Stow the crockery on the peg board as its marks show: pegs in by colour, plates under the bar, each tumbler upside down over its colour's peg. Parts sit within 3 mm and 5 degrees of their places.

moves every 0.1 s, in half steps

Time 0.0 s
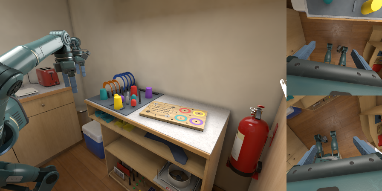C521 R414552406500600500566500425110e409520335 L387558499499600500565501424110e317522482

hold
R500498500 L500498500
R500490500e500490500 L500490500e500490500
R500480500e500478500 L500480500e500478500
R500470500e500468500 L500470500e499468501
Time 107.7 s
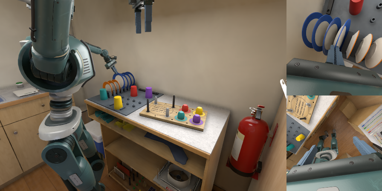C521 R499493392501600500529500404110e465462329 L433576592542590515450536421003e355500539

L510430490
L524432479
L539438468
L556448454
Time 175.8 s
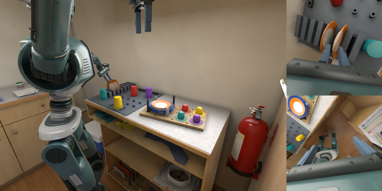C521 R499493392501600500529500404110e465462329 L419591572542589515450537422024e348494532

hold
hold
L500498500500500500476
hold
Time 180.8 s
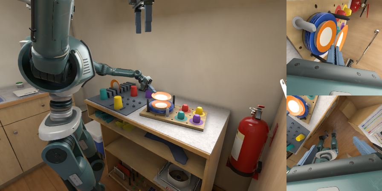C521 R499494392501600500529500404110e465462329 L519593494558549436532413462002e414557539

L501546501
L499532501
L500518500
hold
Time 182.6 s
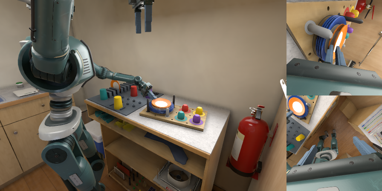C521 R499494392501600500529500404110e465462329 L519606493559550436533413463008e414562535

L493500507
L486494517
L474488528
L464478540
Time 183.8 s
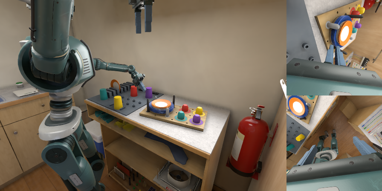C521 R499494392501600500529500404110e465462329 L499595513547568444532428439007e400546547

L461498535534514506500
L460498536532514505500
L457498539534516504500
L454496542535516502500
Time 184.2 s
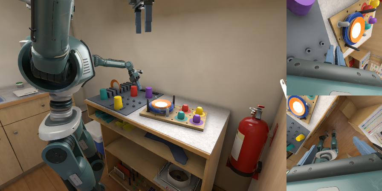C521 R499494392501600500529500404110e465462329 L492595519541581457528444422007e395539549

L452494543532516502500
L450494546531516501500
L445494550533516499500
L442492550533518499500
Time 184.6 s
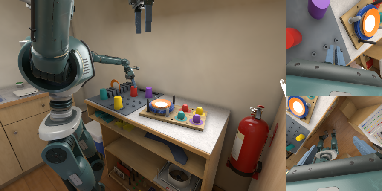C521 R499494392501600500529500404110e465462329 L480593530536590475516468407007e387531551

L440490553531520498500
L437490555530520496500
L435488560528520495500
L432488559527522496500
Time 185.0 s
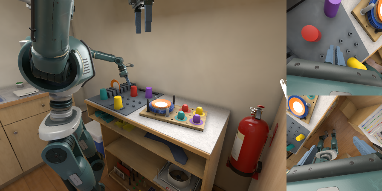C521 R499494392501600500529500404110e465462329 L467591542536593491502489401007e375519550

L429486562527524496500
L427486565527526496500e444432473
L425486566527526496500e445440469
L424484568527526496500
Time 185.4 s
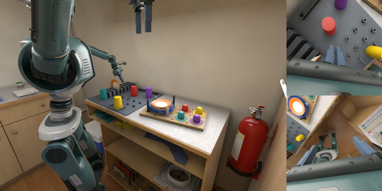C521 R499494392501600500529500404110e465462329 L451588555538593502483509402007e363505545

L421484568526528498500
L418484571524528499500
L418484571524528499500
L422486566523528500500
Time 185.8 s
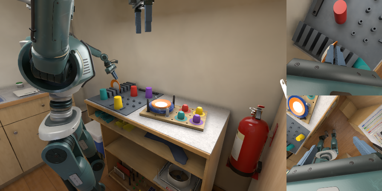C521 R499494392501600500529500404110e465462329 L436585568540591510467525409007e354496537

L431492561521526502500
L450500549517520500500
L471506531511512500500
L490506515504506501500
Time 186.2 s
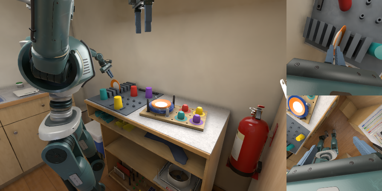C521 R499493392501600500529500404110e465462329 L423584580543589515452537420007e348497533

hold
hold
hold
L501504499501500499517
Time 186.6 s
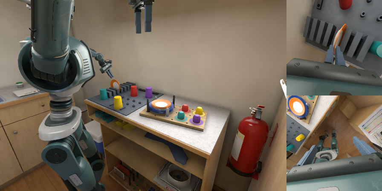C521 R499494392501600500529500404110e465462329 L423584581542589515451537421007e348497534

L503508500
L508514500501502501500
L511520500
L513524502
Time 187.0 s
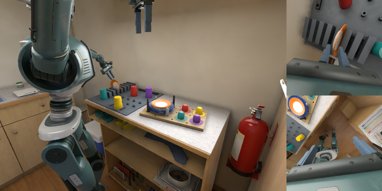C521 R499494392501600500529500404110e465462329 L425587581542589516450537422024e350498535

L511524503
L508516503
L504510501
hold
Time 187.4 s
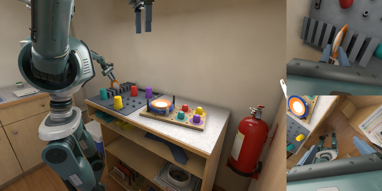C521 R499494392501600500529500404110e465462329 L426590581542589516450537422024e352500537

L500502500
hold
hold
L500500500500500500476
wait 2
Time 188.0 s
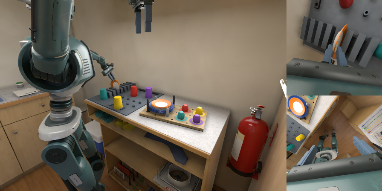C521 R499494392501600500529500404110e465462329 L426591581542589516450537422010e352500537

hold
hold
hold
L500496500
L500488500
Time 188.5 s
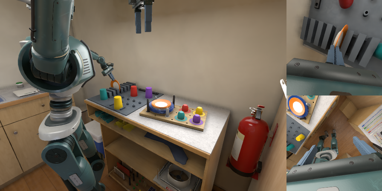C521 R499494392501600500529500404110e465462329 L426591581542589516450537422002e352500537

L500472500
L501454499
L504440496
L509432492
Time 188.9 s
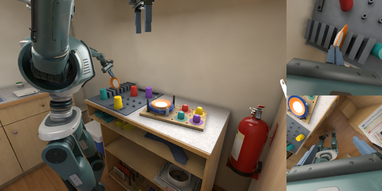C521 R499493392501600500529500404110e465462329 L426584581542589516450537422002e350497535

L522432482
L539438468
L556448457
L568454446499500499500
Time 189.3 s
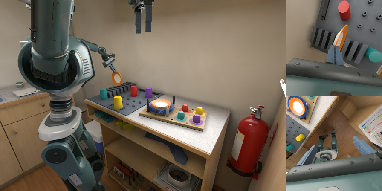C521 R499494392501600500529500404110e465462329 L434569575542589516450537422002e350493533

L570464443493500498500
L560474447487498501500
L548488454479496504500
L539500460470494504500
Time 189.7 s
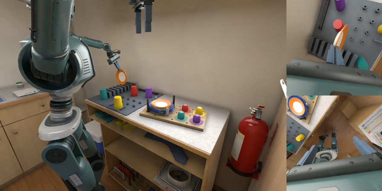C521 R499494392501600500529500404110e465462329 L447563564540591509451529418002e355495538

L532508464466492505500
L530512465463492505500
L530514462463490505500
L530512462465490504500
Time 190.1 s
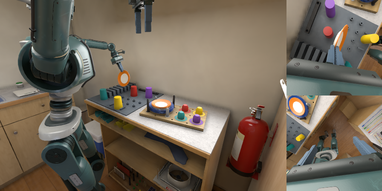C521 R499494392501600500529500404110e465462329 L453565557537592489455508411002e362503544

L532512461465490504500
L536512460465488501500
L540514458465486501500
L542516457466486502500
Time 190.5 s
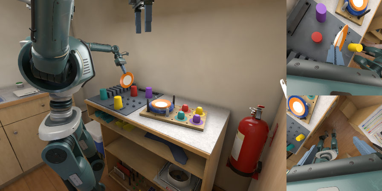C521 R499493392501600500529500404110e465462329 L461568548538587467465481409002e369510547

L543516456466486502500
L548516454467484501500
L550516451469482502500
L553518449470480504500
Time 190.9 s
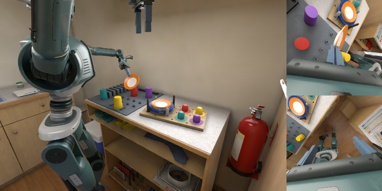C521 R499494392501600500529500404110e465462329 L470572539540579453474461412002e376519550

L555520447470480504500
L558520445469480505500
L561522445470478506500
L563524442472478508500
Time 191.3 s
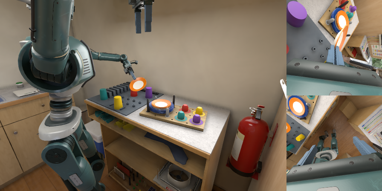C521 R499494392501600500529500404110e465462329 L483577526546568443491439421002e384529551

L566524439472478508500
L568524438473476509500
L571526438474476511500
L572526436473476512500
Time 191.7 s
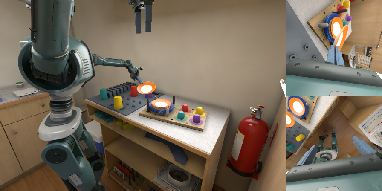C521 R499493392501600500529500404110e465462329 L498582513552560438509425435002e395540549

L572528434473478512500e563542481
L572530434473478512500
L568532438476480512500
L558540447479482512500
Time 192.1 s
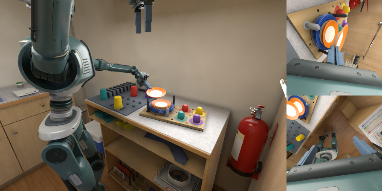C521 R499494392501600500529500404110e465462329 L513589499556553436525416453002e408549544

L543544461483486508500
L526550478489492505500
L512544489
L504530496
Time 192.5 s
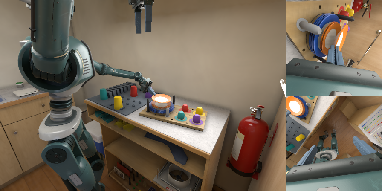C521 R499494392501600500529500404110e465462329 L519599493558550435532413462002e415556539

L500518500500498500500
hold
hold
hold
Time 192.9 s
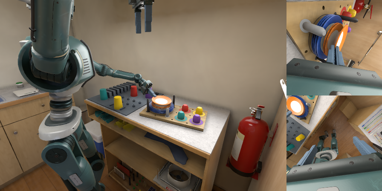C521 R499494392501600500529500404110e465462329 L519601493559550436533413462002e415557538

L500502500
L500506500499502501500
L499510499
L500512500
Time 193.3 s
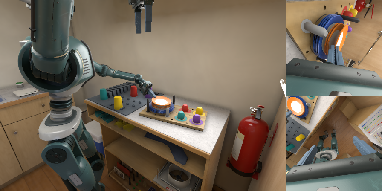C521 R499494392501600500529500404110e465462329 L519602493558550435533413463002e415558538

L500510500
L500506500
hold
hold
hold
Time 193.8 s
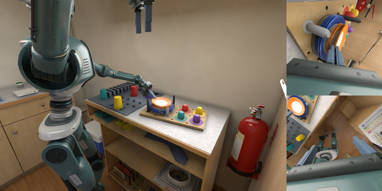C521 R499494392501600500529500404110e465462329 L519604493558550435533413463002e415559537

L500498500500500500510
L500498500500500500506
L497500503
L493500507
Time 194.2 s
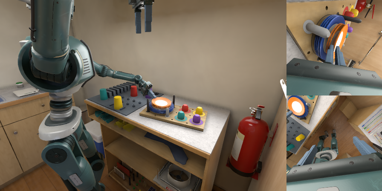C521 R499494392501600500529500404110e465462329 L519604494558550435533413462007e415559537

L484494518
L472486532
L462476542
L458462546500502500500e458466529
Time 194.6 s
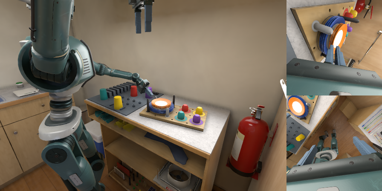C521 R499494392501600500529500404110e465462329 L513600501558550435533413463007e410556540

L457454553503504500500e460458530
L455456560510508502500e464452529
L453462570518514505500e470454523
L452472577525520506500e481458518
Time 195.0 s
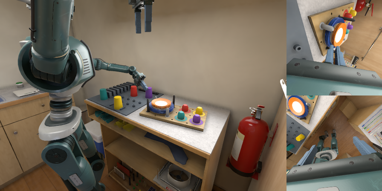C521 R499494392501600500529500404110e465462329 L504592512553556436532417455007e402547546

L450478584530524505500
L450480584530526505500
L450478587531524506500
L450478587531524506500
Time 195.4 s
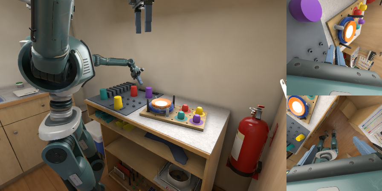C521 R499494392501600500529500404110e465462329 L492586532538573443524433430007e399539549

L450480587531524506500
L450480587531524506500
L452478588531524506500
L452478588531524506500
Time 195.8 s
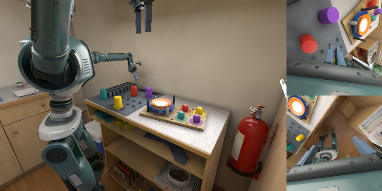C521 R499494392501600500529500404110e465462329 L482582551526586455512451414007e397534550

L453478587531524506500
L452478588531524506500
L452476588531524506500
L450476590531524506500
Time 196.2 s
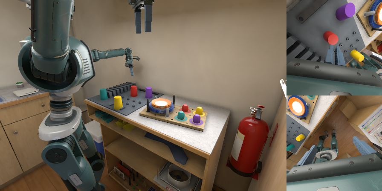C521 R499494392501600500529500404110e465462329 L472577570515595472498472404007e397530551

L453476590531522506500
L453476590531522506500
L453476590531524506500
L453476592532524505500e493478504
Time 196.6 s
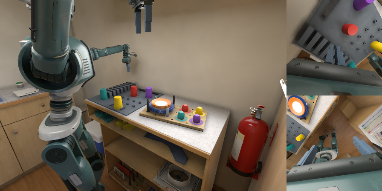C521 R499494392501600500529500404110e465462329 L463572587509599489484491402007e396527552

L456476590532524505500
L457474585530522505500
L465480570524518505500
L476486548517512503500
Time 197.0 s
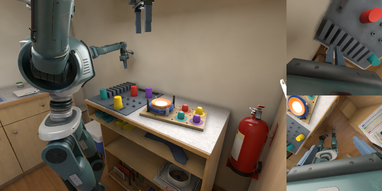C521 R499493392501600500529500404110e465462329 L453567606505599510467511406007e395524552

L487492527510508502500
hold
hold
hold
hold
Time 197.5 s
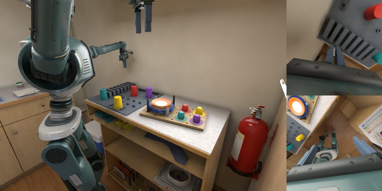C521 R499494392501600500529500404110e465462329 L452566608505599512465513407007e394524552

hold
L501502499
hold
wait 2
B499501496
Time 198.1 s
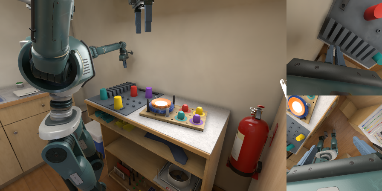C521 R499494392501600500529500404110e465462329 L452566608505599512465513407007e394524552

B496505483
B492510465
B488514448
B486517438
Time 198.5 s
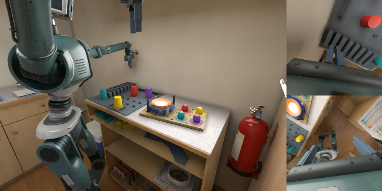C521 R491494384501600500518500402110e453462326 L469566604506599512454513412007e403524554

B485518435
B486517438
B488515447
B491511461
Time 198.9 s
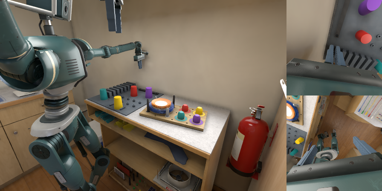C521 R477493374501600500501500400110e428462323 L493566594508599511440513421007e420524557

B495506479
hold
hold
hold
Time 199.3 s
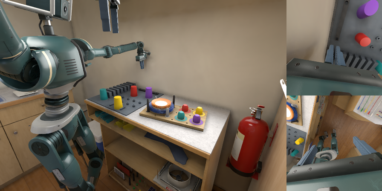C521 R475494372501600500499500400110e423462323 L496566592508599510438513422007e424524557

hold
hold
L500514500500500500529
L500532500
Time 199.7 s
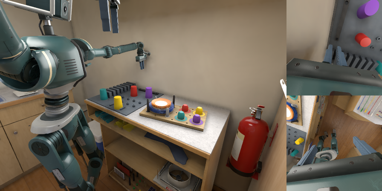C521 R475494372501600500499500400110e423462323 L496568592508599510438513422017e424524557

L499560501
L497580503
L497594503
L497598500501498499500
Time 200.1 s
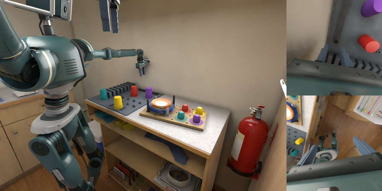C521 R475493373501600500499500400110e423462323 L495585593508599510438513422036e422527557

L499592499
L499582501
L499572501
L500566500
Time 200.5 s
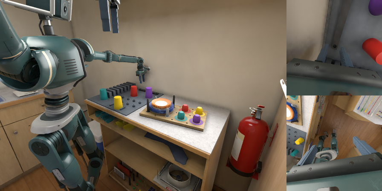C521 R475494373501600500499500400110e423462323 L495602593509599511439514422036e423533556

L500560500
L500554500
L500542500
L501526499
